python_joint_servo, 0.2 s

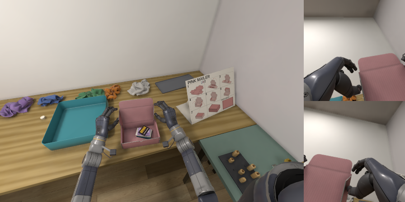R joints 58 2 -57 81 146 -35 -123, 574 -126 180, 83 49 -27, 38 -14 92, 45, tips 14 18 124, 24 78 125, 6 78 125, -10 40 66, -21 39 60. L joints 43 3 -46 80 148 -32 -125, 578 97 179, 80 -53 -28, -40 -13 -91, 46, tips 14 -17 124, 24 -78 126, 6 -78 125, -10 -40 66, -22 -39 59. Torso joints 631. Base. Head -10 43. Camera 114 -15 697, 71 -13 -69, -18 -98 0
right.servo_j([1.011, 0.033, -0.991, 1.410, 2.544, -0.604, -2.155])
right.gripper.move(0.045)
right.move_thumb(0.014, 0.018, 0.124)
right.move_index(0.024, 0.078, 0.125)
right.move_middle(0.006, 0.078, 0.125)
right.move_ring(-0.010, 0.040, 0.066)
right.move_little(-0.021, 0.039, 0.060)
left.servo_j([0.745, 0.059, -0.807, 1.395, 2.589, -0.565, -2.177])
left.gripper.move(0.046)
left.move_thumb(0.014, -0.017, 0.124)
left.move_index(0.024, -0.078, 0.126)
left.move_middle(0.006, -0.078, 0.125)
left.move_ring(-0.010, -0.040, 0.066)
left.move_little(-0.022, -0.039, 0.059)
torso.move(0.631)
base.move(0.000, 0.000, 0.000)
head.move(-0.181, 0.758)

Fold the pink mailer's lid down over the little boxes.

right.servo_j([1.018, 0.039, -1.000, 1.440, 2.466, -0.521, -1.949])
right.gripper.move(0.047)
right.move_thumb(0.017, 0.017, 0.124)
left.servo_j([0.765, 0.057, -0.825, 1.431, 2.502, -0.473, -1.965])
left.move_thumb(0.016, -0.016, 0.124)
left.move_middle(0.006, -0.079, 0.125)
head.move(-0.182, 0.758)
